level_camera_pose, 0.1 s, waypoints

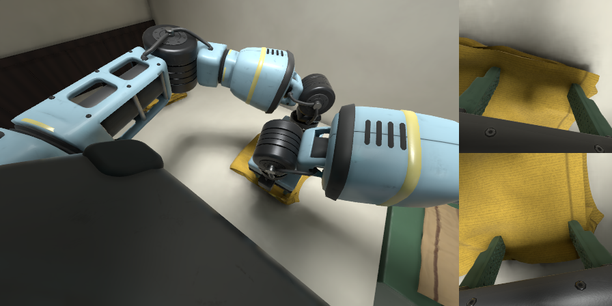R 122 400 198, 20 96 18, 79 -5 -61, 77. L 196 402 293, 4 100 -7, 78 -7 -62, 83. Base. Head 38 53. Camera 428, 0 80 60, 100 0 0
R531600300520596518579495439077 L549600323504600493578493438083 B500500500 E500500

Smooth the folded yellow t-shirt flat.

R533600298520596517579495439104 L551601322504600493578492438104
